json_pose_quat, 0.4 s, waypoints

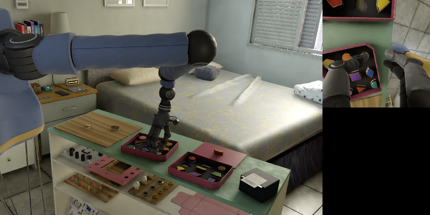R 588 -445 84, -19 1 -98, -98 9 19, 43, tips 0 -34 177, 15 32 178, -15 32 178. Base. Camera -597 -1172 798, 80 49 -35, 53 -84 5
{"arm": {"position": [0.588, -0.445, 0.084], "rotation": [0.068, 0.670, -0.736, -0.070], "gripper": 0.043, "thumb": [0.000, -0.034, 0.177], "index": [0.015, 0.032, 0.178], "middle": [-0.015, 0.032, 0.178]}, "base": [0.000, 0.000, 0.000]}

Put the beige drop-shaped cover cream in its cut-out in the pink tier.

{"arm": {"position": [0.606, -0.303, 0.083], "rotation": [0.049, 0.665, -0.743, -0.055], "thumb": [0.000, -0.034, 0.176]}}
